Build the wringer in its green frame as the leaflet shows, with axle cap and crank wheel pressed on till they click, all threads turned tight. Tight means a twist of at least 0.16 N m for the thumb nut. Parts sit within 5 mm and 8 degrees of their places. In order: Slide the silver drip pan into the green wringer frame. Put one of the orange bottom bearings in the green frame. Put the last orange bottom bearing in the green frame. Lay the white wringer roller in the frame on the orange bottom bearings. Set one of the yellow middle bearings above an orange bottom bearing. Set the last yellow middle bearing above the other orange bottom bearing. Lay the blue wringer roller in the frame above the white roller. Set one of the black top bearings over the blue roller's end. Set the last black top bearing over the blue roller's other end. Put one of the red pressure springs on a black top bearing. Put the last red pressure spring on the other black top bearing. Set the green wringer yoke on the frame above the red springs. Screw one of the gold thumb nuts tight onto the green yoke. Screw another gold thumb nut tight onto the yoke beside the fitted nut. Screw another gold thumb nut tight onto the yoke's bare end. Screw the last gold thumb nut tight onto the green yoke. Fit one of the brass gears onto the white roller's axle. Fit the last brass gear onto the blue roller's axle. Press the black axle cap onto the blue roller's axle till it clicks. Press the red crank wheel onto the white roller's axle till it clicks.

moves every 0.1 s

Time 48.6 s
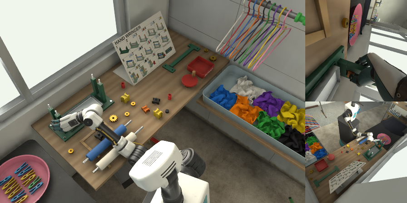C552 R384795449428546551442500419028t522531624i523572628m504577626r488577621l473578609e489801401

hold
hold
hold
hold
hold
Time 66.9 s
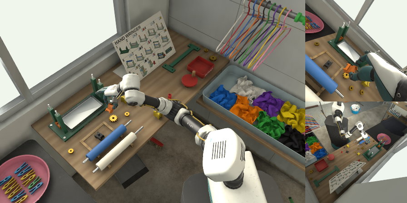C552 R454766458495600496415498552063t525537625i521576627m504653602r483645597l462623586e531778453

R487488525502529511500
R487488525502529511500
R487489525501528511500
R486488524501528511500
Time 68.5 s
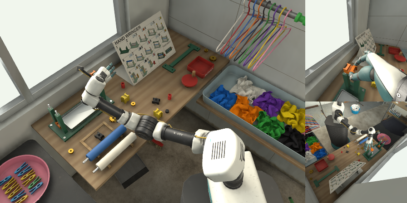C552 R430760497455578544557487581063t525537625i521576627m504653602r483645597l462623586e498768422

R500527501
R502517499
hold
R502498498
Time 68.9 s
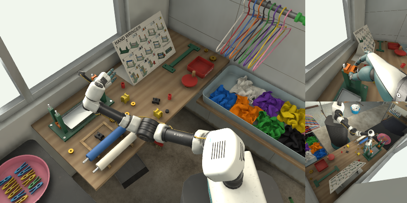C552 R430768497454576546560488579063t525537625i521576627m504653602r483645597l462623586e500773422

hold
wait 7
R502497499
hold
hold
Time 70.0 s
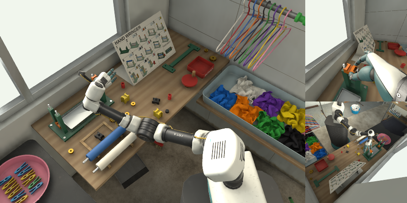C552 R430768497455576546560488579063t525537625i521576627m504653602r483645597l462623586e500773422

hold
R503498499
R503499498501501501500
R503502498
R502506498
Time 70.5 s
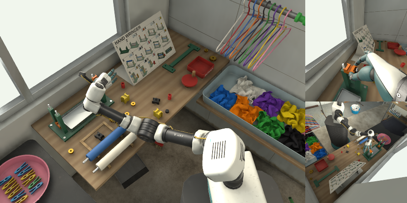C552 R430769497454576547560488579063t525537625i521576627m504653602r483645597l462623586e501774423

R501515499
R501524499
R501530499
R502532499
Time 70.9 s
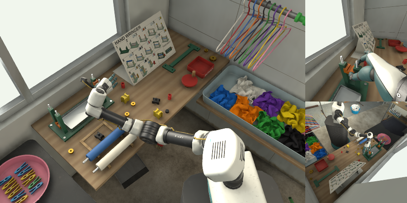C552 R430780497454576547560488579063t525537625i521576627m504653602r483645597l462623586e503779423

R502532499
R502532499
R502532499
R502530499
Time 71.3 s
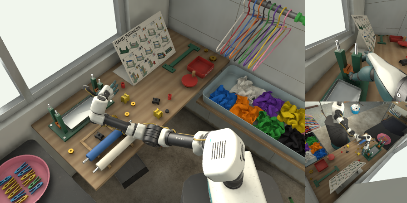C552 R430794497454576547560488579063t525537625i521576627m504653602r483645597l462623586e506786423

R501523499
R501513499
R502505499
hold
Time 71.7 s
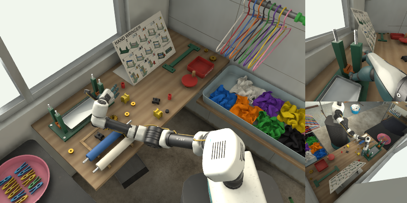C552 R430800497454576547560488579063t525537625i521576627m504653602r483645597l462623586e508788422

hold
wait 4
Rt498479502i500504499l500502497
Rt501480502i499504499
Rt504484502
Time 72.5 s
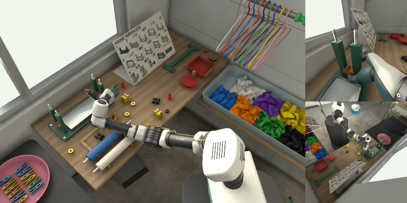C552 R430800497454576547560488579077t525523626i521578626m504653602r483645597l462623586e508788422

Rt499492501i500499499
Rt495492500i500497499
Rt493493500i500497500
Rt496494500i500498500
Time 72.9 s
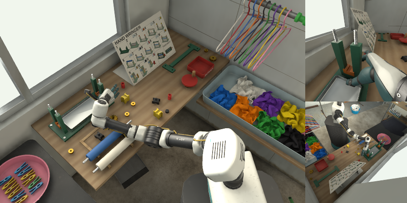C552 R430800497454576547560488579087t522512627i521576625m504653602r483645597l462623586e508788422

Rt500494500
Rt500495500
Rt498496499i501499500
Rt498497499i501498500
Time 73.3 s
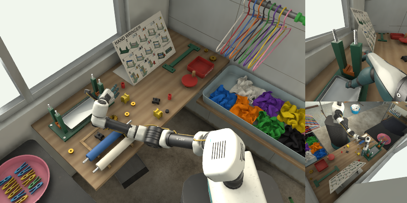C552 R430800497454576547560488579093t521506627i521576625m504653602r483645597l462623586e508788422

Rt498496499
Rt501495499i500498500
R504493495t501495499i500497500
R509483490t501496499i499497500
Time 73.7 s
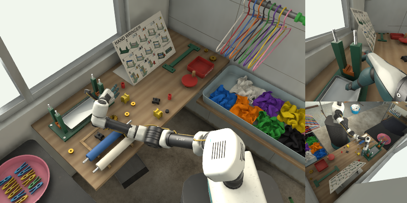C552 R431799496454576547560488579096t520501626i522575626m504653602r483645597l462623585e508789422

R516473483t501496499
R522464477501499499500t501496499i499498499
R523466470501494495500t502497500i500501500
R520475463500487489500t502498500i500502500
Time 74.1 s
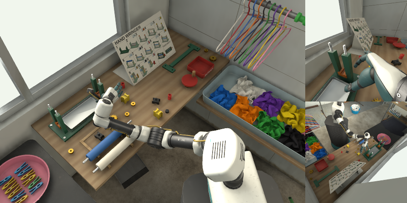C552 R438787488455576546558486580096t521497625i521573625m504653602r483645597l462623585e512793423

R517486456500482485500
R516493452501479483500t498501500
R516496449501477483500t498501500l499502497
R516498448501476483500t499501500
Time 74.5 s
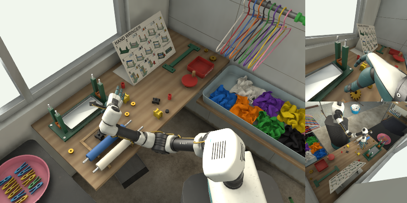C552 R445784469461585535528475593096t521497625i521575625m504653602r483645597l462624585e517801419

R515499448501476484500t501500500
R515500448501476485500t502500500
R515501448501475486500
R515502450500475487500
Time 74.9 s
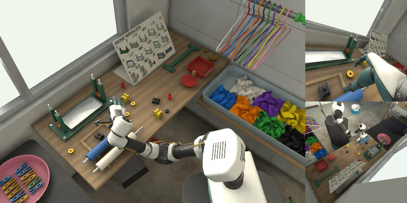C552 R452785447470592525489471595096t522497625i521575625m504653602r483645597l462624585e520809408

R514503451500475487500
R514505450500474487500
R513510452499474488500
R511516455499474488500
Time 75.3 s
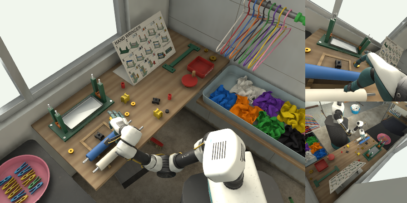C552 R458788427479597516451476584096t523497625i521575625m504653602r483645597l462624585e522814393

R507520462499476489500
R504522471498480491500
R502518481498486494500
R501509492499494497500l499502497
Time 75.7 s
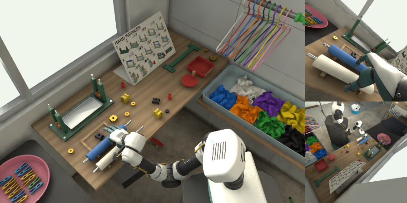C552 R460797414489599509427485567096t523497625i521575625m504653602r483645597l462624584e527817384

hold
hold
R501498499500500500500l499502497
hold
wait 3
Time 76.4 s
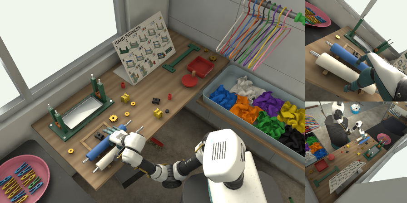C552 R460798414490599509426486566096t523497625i521575625m504653602r483645597l461626582e528817384

hold
R500498499
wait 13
Rt492505500i500507500m500464522r504460524l507486516
Rt492507499m500441523r505450524l511470525
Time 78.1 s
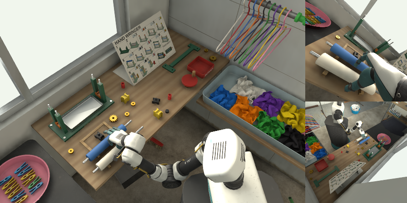C552 R459798414490599509426486566092t518499625i521579626m504632617r485623614l465618592e527817384

hold
Rt498504500r501481503
Rt500503500m500488500r500486501l502490504
Rt500504499m500488500r500488500l501489503
